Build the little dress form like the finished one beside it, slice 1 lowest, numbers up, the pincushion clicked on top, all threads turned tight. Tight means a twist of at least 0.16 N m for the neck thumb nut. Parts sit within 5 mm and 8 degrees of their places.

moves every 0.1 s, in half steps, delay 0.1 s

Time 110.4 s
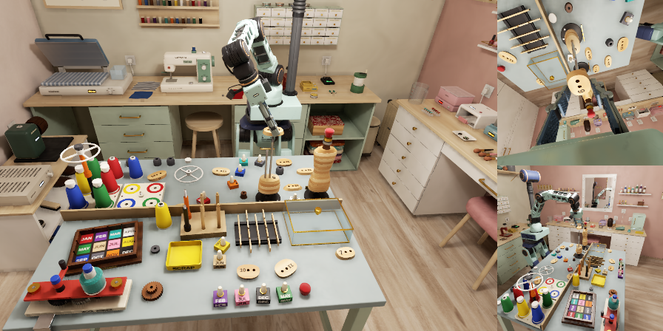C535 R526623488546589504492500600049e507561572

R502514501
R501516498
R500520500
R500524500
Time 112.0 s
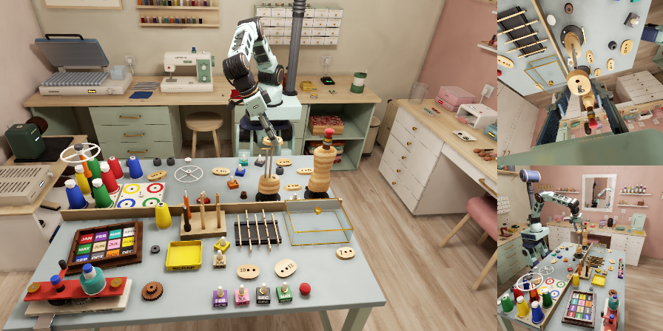C535 R526633488546589503492501600049e506561573

hold
hold
hold
R500520500
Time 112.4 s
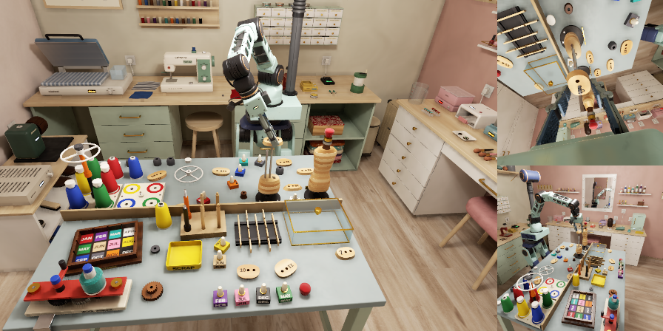C535 R526633488546589504492500600049e506561573

R498540499
R498542499
R500536500
R500544500
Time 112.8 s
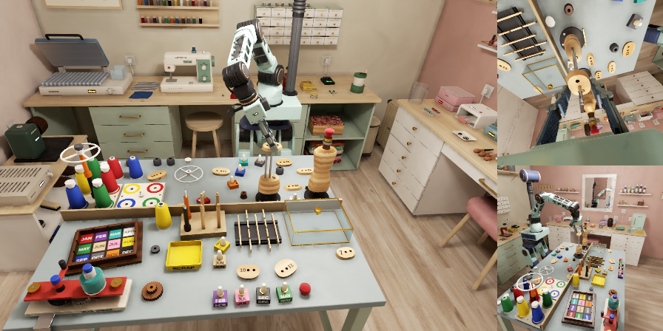C535 R526640488546589504492500600049e505563572

R500566500
R498586499
R500596500
R499596502
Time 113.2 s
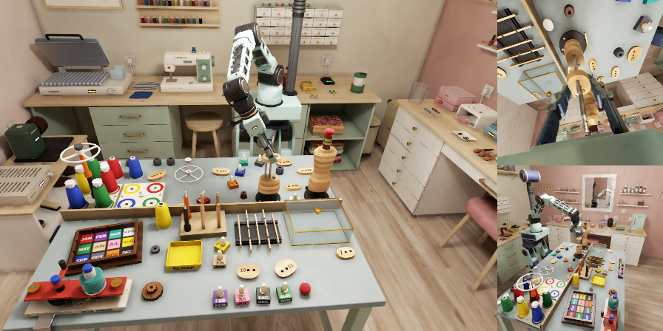C535 R526653488546589504492500600049e504566569

R500584500
R500558500
R500532500
R500510500
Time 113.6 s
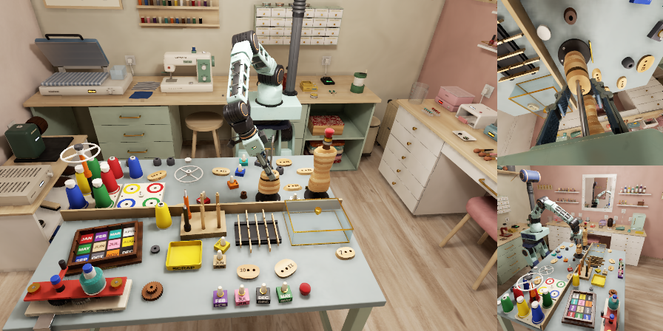C535 R526672488546589504492500600049e501572565

R500504500
hold
hold
R500500500500500500511
hold
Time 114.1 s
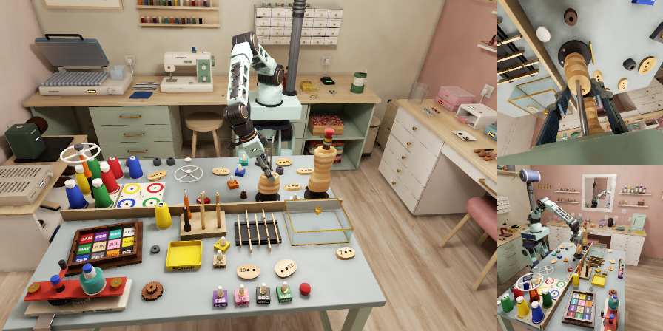C535 R526673488546589504492500600049e501573565

hold
R500500500
R493488500
R480464497
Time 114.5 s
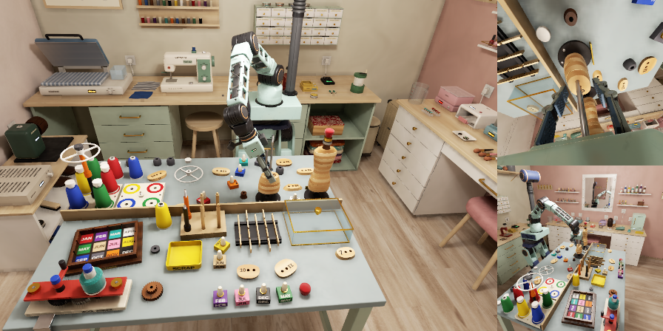C535 R526673489546589504492500600060e501573565

R479436496500498500500
R490412496499494502500
R508400495499490502500
R522394495500488504500
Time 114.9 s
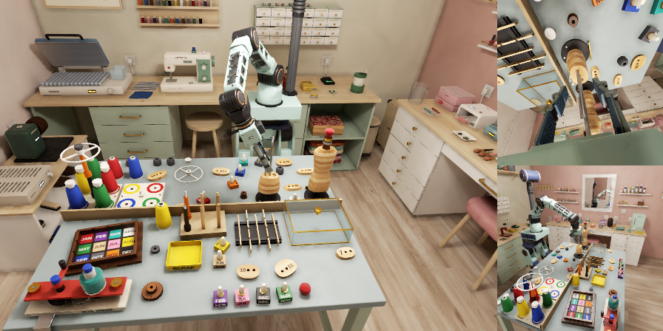C535 R523657488545589504489501599060e502569568

R531400500500488504500
R536404513501490503500
R540414534502490501500
R543430560
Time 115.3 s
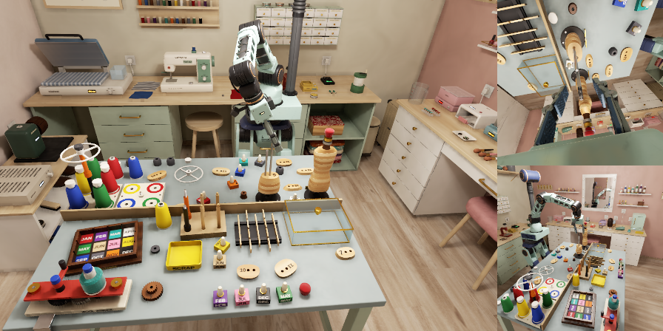C535 R530636489542590507481501598060e508563570

R546452581500496500500
R542470592501498498500
R541484596
R543494597
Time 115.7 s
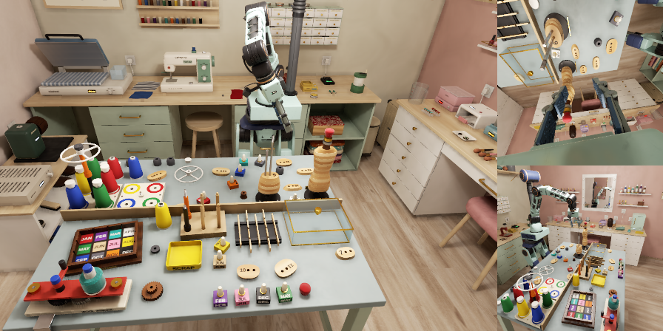C535 R539626507543590509479501598060e513549585

R552502591502496501500
R566506579500492504500
R582508558497488512500
R595512540497482517500
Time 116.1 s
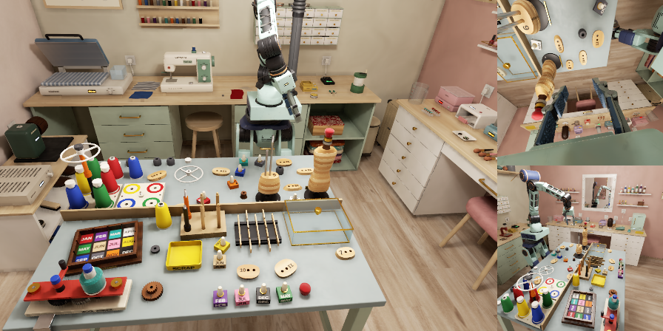C535 R552627526540591509476501597060e521538602

R601514520495478520500
R602516502492476524500
R601516490491474522500
R601516481489474521500
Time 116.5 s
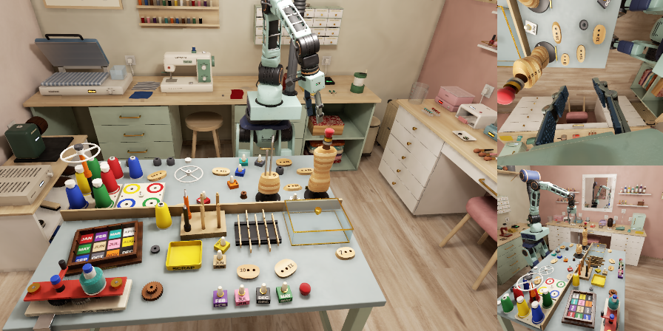C535 R574630529523597510460500591060e529537603

R599516474488476523500
R593514471486476522500
R593514468483474520500
R594516466483474520500
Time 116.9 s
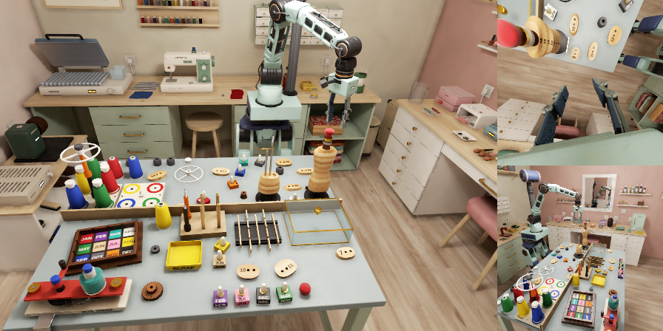C535 R596633523504600503442500582060e539543591

R595516465481474519500
R595516465482474517500
R592514465481474516500
R595516465478474517500
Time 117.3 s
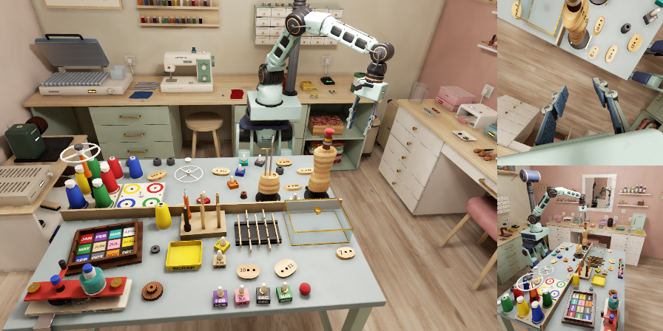C535 R617636516490599490427499569060e555552580

R593516464479474515500
R592514465477474514500
R578512469479478511500
R561510477483482508500
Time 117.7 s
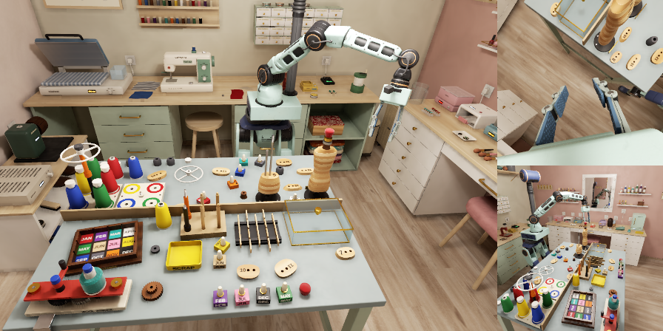C535 R637640509482594472415499553060e575564576

R537506483488488504500
R515502491
hold
hold
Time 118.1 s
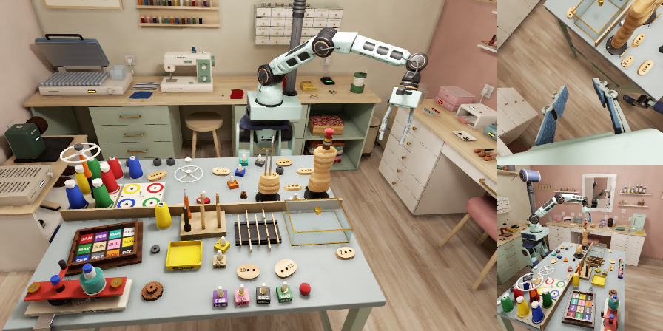C535 R644641506481591464412500547060e583570577

hold
hold
R499500502500500500518
R500500500
hold
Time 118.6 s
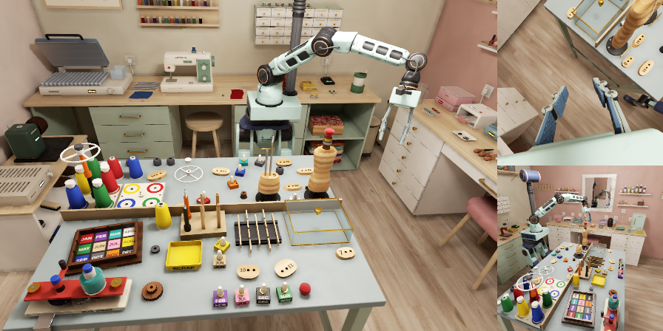C535 R644641506481591464412500547060e583570577

hold
hold
hold
B501498500
B505494500
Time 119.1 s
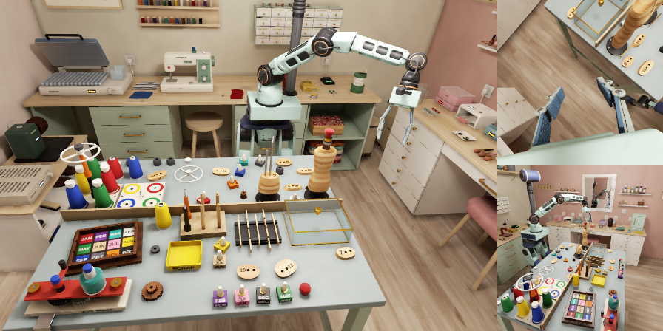C535 R644641506481591464412500547078e583570577

B511488500
B517482500
B522477500
B526473500
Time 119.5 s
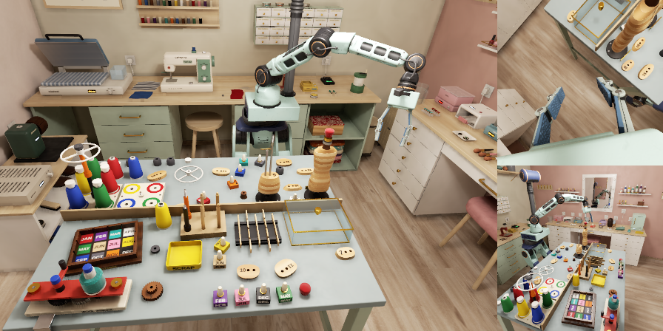C535 R640641501481591464412500547078e578570572

B529469500
B531466500
B532465500
B532466501
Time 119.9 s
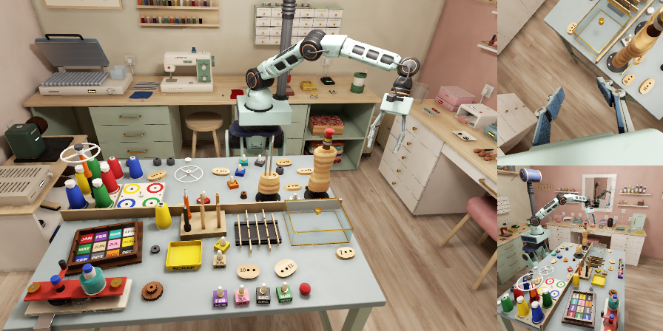C535 R628641488481591464412500547078e566570559

B531467501
B529469500
B526472500
B522477500
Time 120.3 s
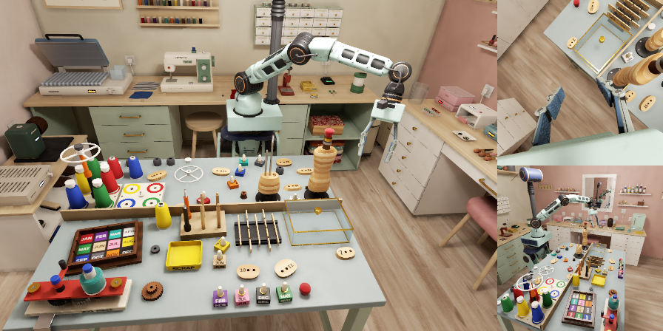C535 R614641473481591464412500547078e553570544

B516482500
B510489500
B505495500
hold
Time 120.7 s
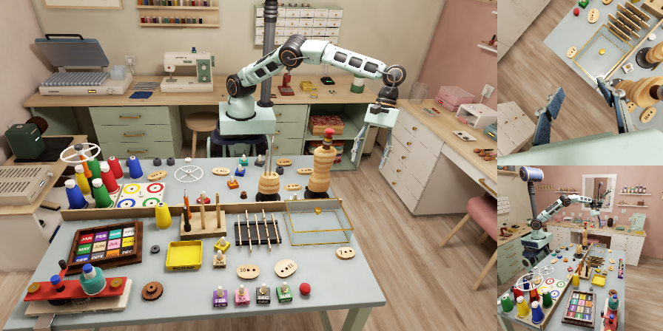C535 R607641464481592464412500547078e545570536

hold
hold
hold
hold
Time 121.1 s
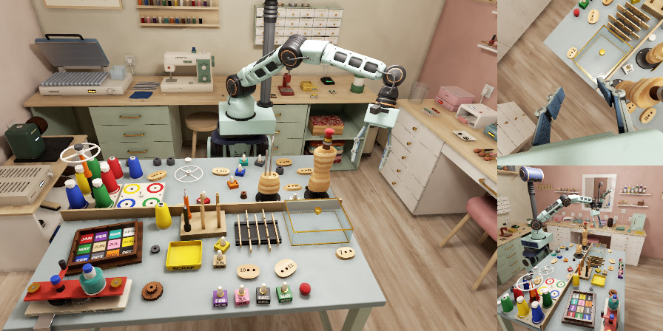C535 R607641464481591464412500547078e545570535

R494518482500492500500
R485538463501484498500
R477558446503476499500
R474566436503472499500
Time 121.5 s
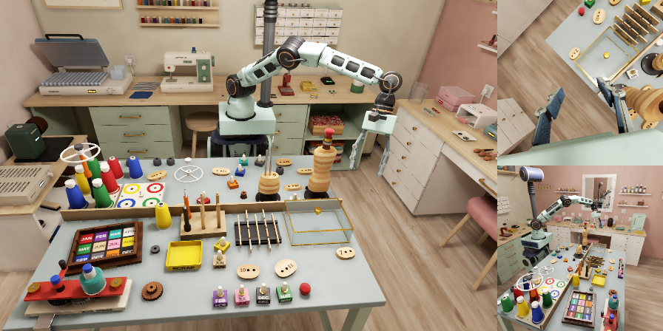C535 R605646459484592463408500540078e543571533

R474572432503470499500
R472572431501468498500
R472572431501468498500
R471570433503470499500
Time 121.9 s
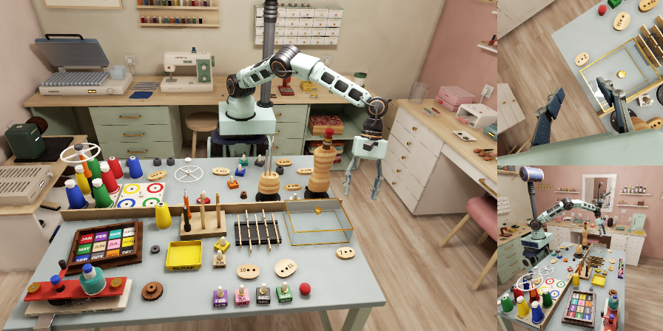C535 R599662444493592462402499517078e537576525

R472572431503470499500
R471574430501468498500
R471572430501470498500
R475566435503472499500
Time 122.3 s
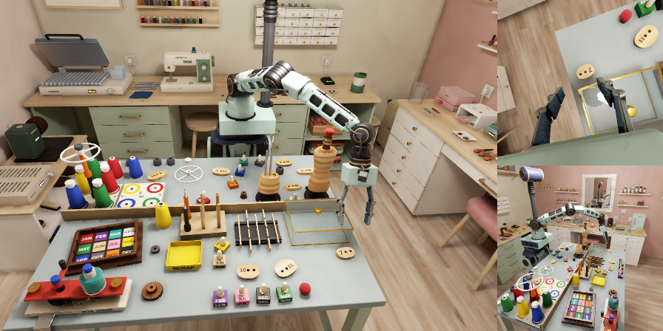C535 R592678429501593464400499494078e532588515

R479556447501476498500
R484540462500482500500
R493516481
hold
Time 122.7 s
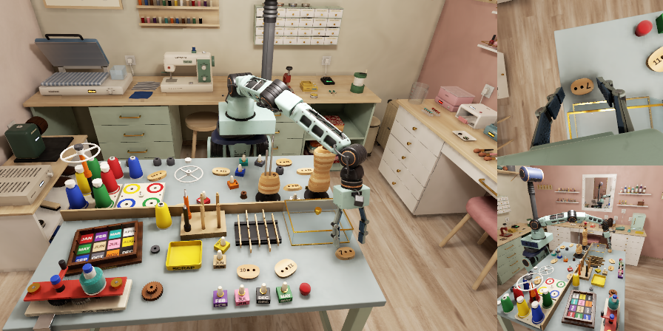C535 R588689419507594466402499478078e529602509

R502498501498500499500
R500498500
hold
R500504500
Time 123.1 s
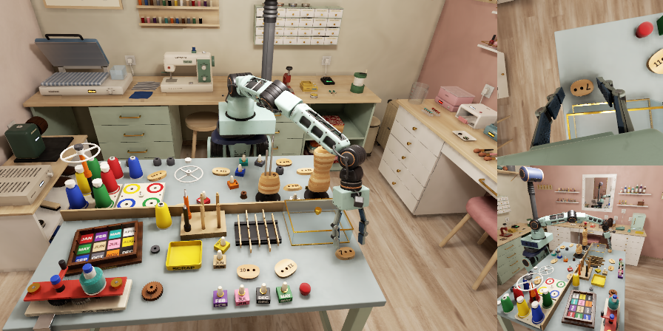C535 R588689418507594466402500478078e529603509

R502520501
R500536500
R500544500
R500540500
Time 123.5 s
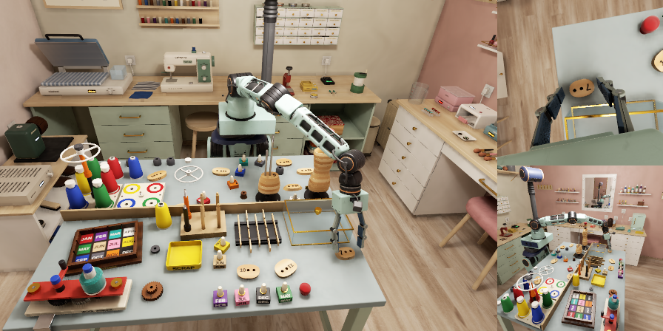C535 R588694418507594466402500478078e530605509

R500532500
R500520500
R500510500
hold
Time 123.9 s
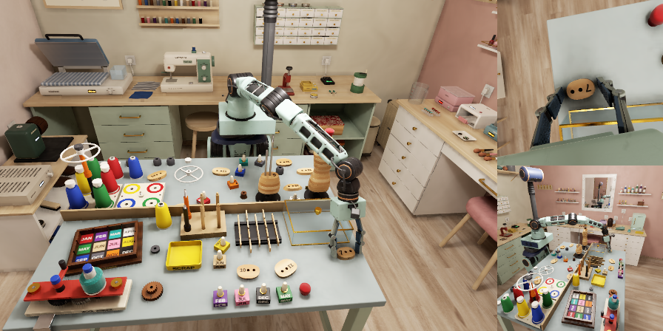C535 R588701419507594466402500478078e530609508

hold
R500498500
hold
hold
R500500500500500500483
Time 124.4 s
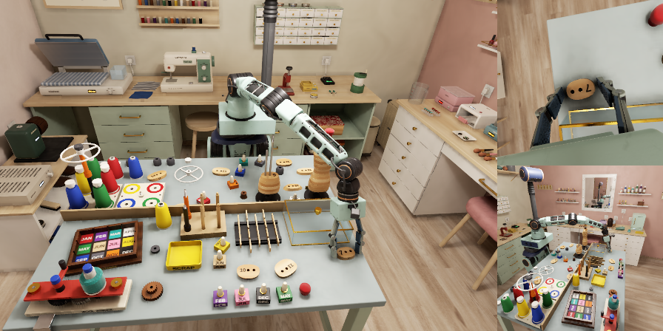C535 R588700419507594466402500478078e530609508

hold
hold
hold
hold
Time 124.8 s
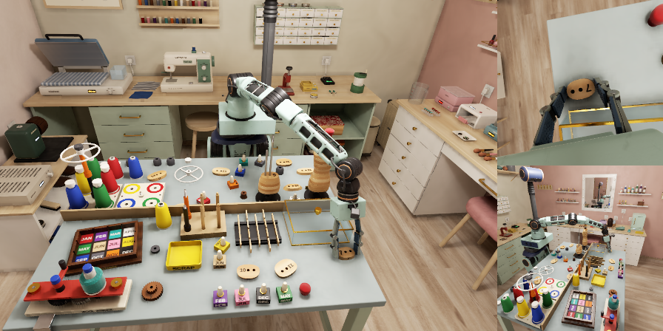C535 R588700419507594466402500478065e530609508

hold
R499488502500500500494
R498462503500502500500
R491438506500512500500
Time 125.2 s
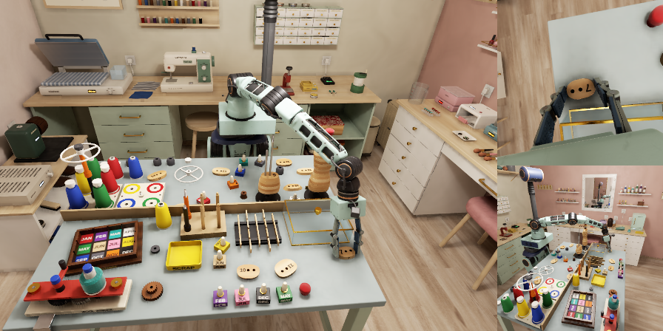C535 R588698419507594466402500478064e530608508

R482428514502526501500
R473430521502534501500
R471434524500536500500
R471438524500536500500e491448515
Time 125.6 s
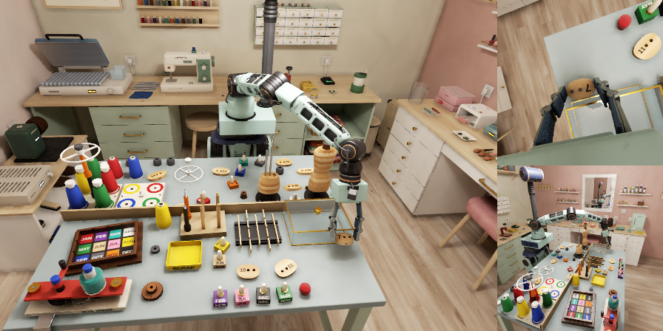C535 R584683422501594465400500498064e528596511

R471438524502538501500
R471438524502538501500
R471440524502538501500
R471442524502538501500
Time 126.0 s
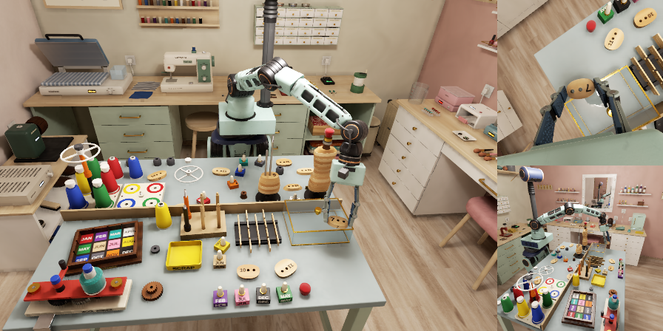C535 R577670427491594466403500526064e527585515

R472444523502538501500
R474448524500536500500
R475452525500536500500
R474456526502536501500
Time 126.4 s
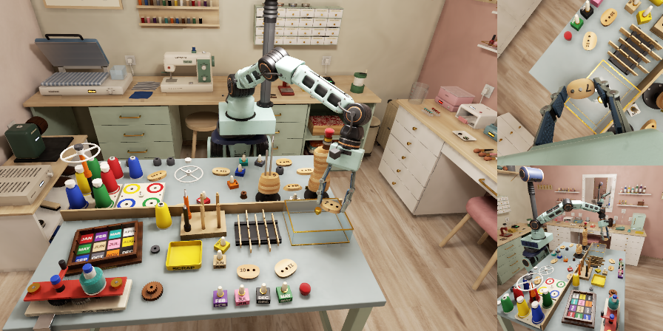C535 R571658432483594470415501552064e527577519

R474460526502536501500
R474462526500538500500
R473464528500538500500
R476466527502538501500
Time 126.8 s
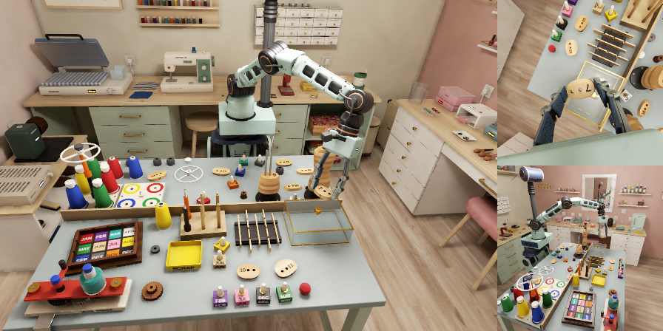C535 R565649438475594476433501574064e527573522

R477470526502536501500
R476472527502536501500
R475472529500536500500
R476474527500536500500
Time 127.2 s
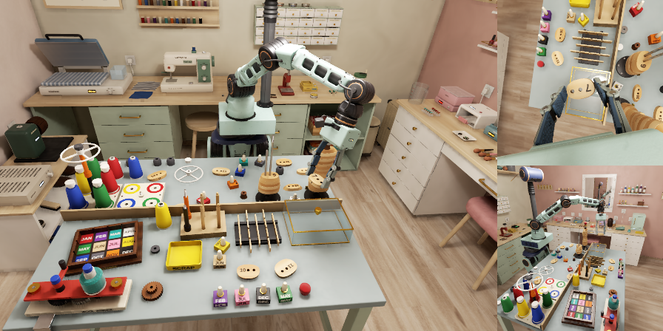C535 R560642444470594484456501590064e527570524

R476476527502538501500
R478478528502538501500
R478480528502536501500
R476482527500536500500
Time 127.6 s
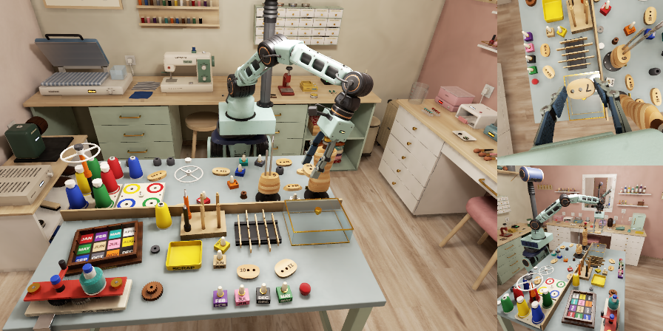C535 R555637451466594494483501599064e526567526

R478482528500536500500
R478482528502538501500
R479484527502536501500
R478484528500536500500
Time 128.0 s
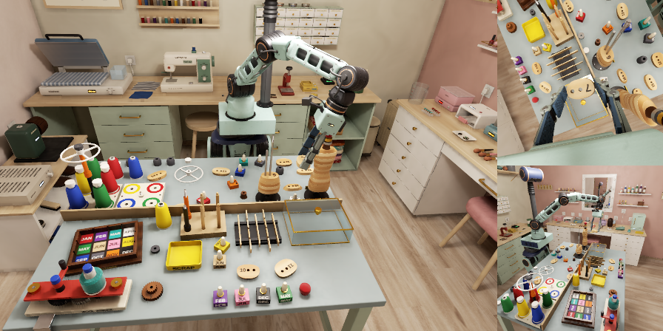C535 R550633457466594503511501599064e524565527

R478484531500536500500
R477486530500538500500
R478486528502538501500
R479488530503536499500
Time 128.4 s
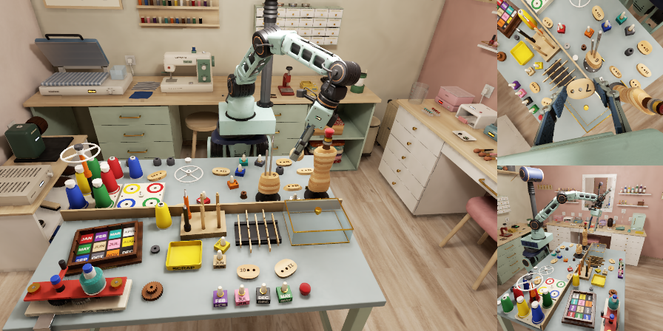C535 R545630463468594512539501592064e521561529

R479486530500536500500
R478486528500536500500
R478486528500538500500
R480488528502536501500
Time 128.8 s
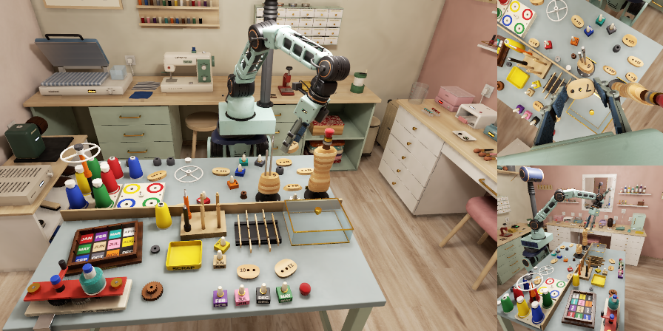C535 R540627470473594521563501578064e517557532

R479486530502536501500
R479486530501536498500
R479486530501536498500
R478486528502538501500
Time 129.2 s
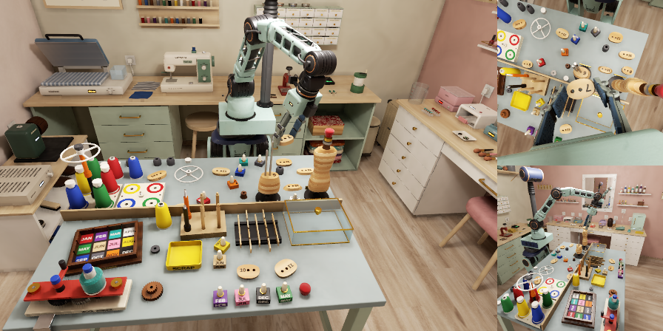C535 R536624476481594527582500557064e513553536

R478488528502538501500
R479486530500536500500
R478486528500536500500
R485490521500528500500
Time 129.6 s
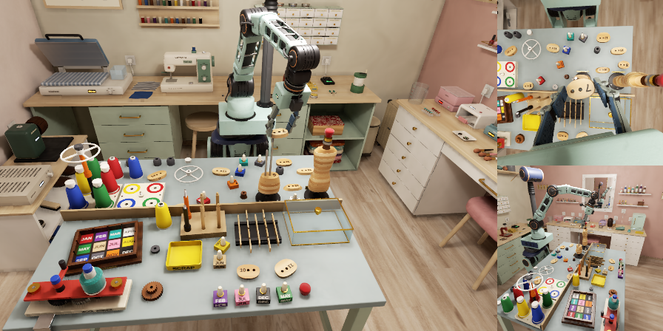C535 R531621483489594532595500532064e509548542

R494496510500514500500
hold
hold
R492498509502512501500
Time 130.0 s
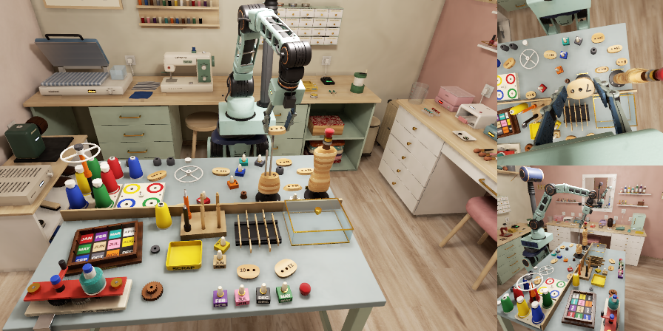C535 R529620485492594533598500522064e507545545

R486498519500524500500
R487510518500522500500
R494522510500512500500
R499518502
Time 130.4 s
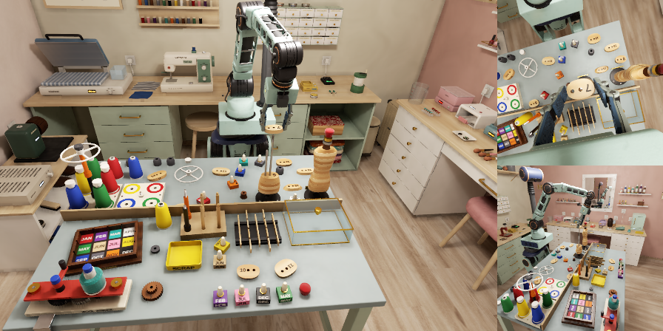C535 R527621488497594534600500509064e505544548

R498506499
hold
hold
R501504498500498500500
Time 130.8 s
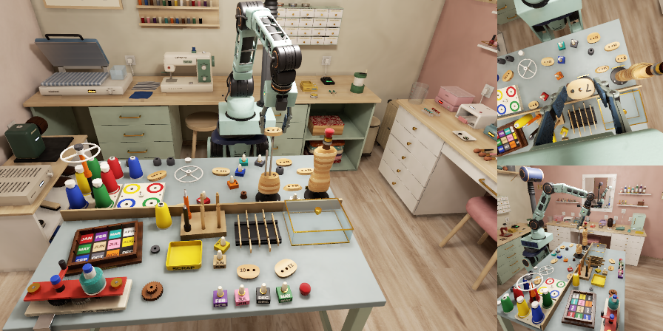C535 R527623488497594534600500508064e505544548

R504508498503496499500
R503512499
R501516498500500500500
R498518499e492500497
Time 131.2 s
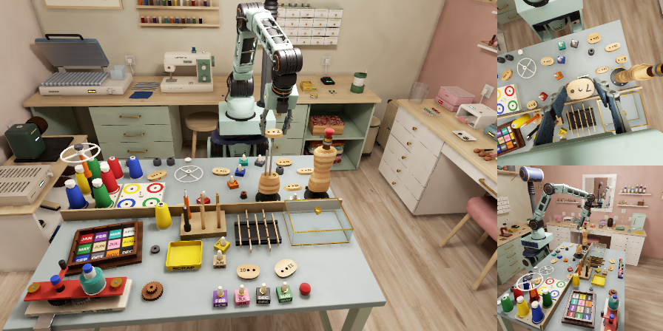C535 R527625488496594535600500510064e505544547

R500522500
R500524500
R500524500
R498518499
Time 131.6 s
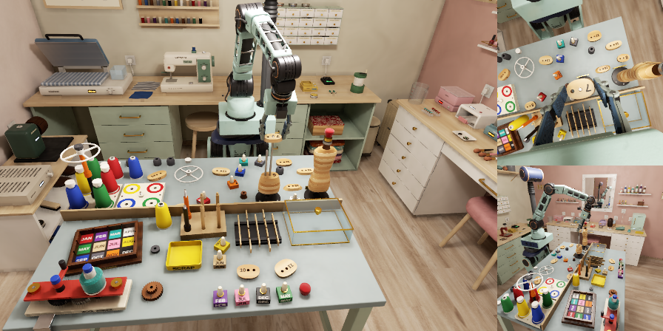C535 R527630488497594535600500509064e505545546

R498512499
R500506500
R502504501
R503504502
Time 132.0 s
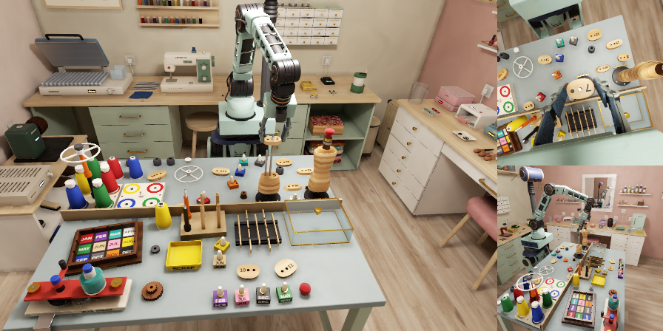C535 R527632488497594534600500509064e505545545

hold
R504504505
hold
R502502501
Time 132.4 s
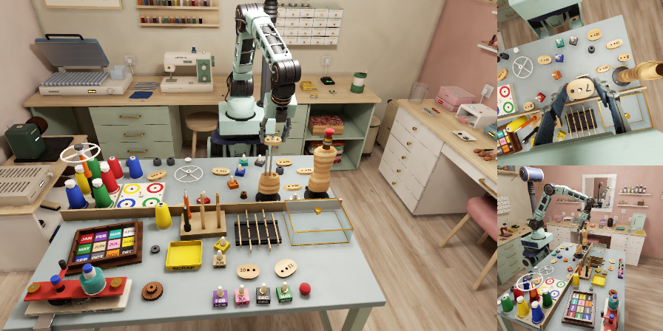C535 R527633488496594534600500509064e505545545

R501504498
hold
hold
hold
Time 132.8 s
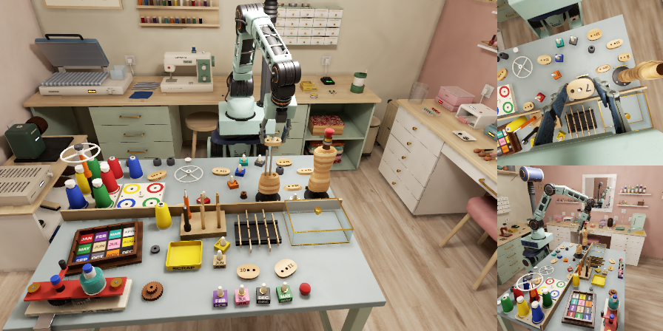C535 R527633488496594535600500509064e505545545

hold
R500520500
R500538500
R501538498
R500532500
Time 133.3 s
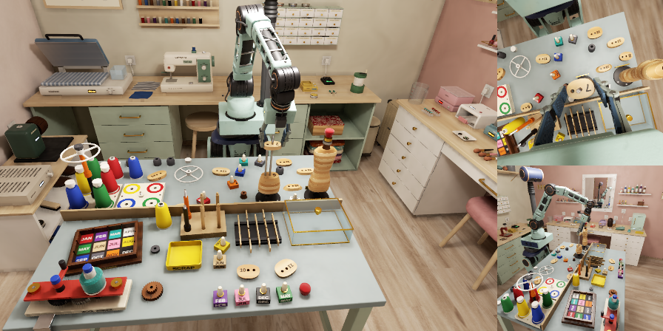C535 R527638488496594535600500509064e505546544

R500542500
R500558500
R500580500
R500592500
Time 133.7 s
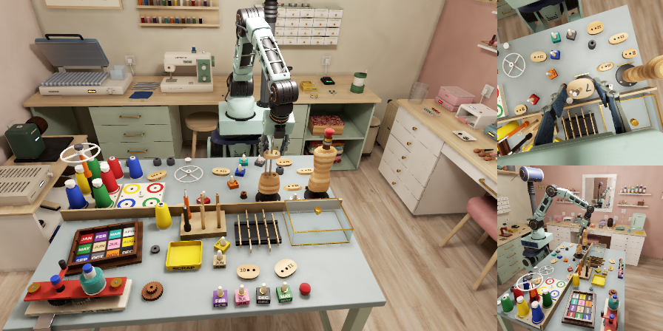C535 R527649488497594535600500509064e505548541

R500588500
R500576500
R501550498
R500530500
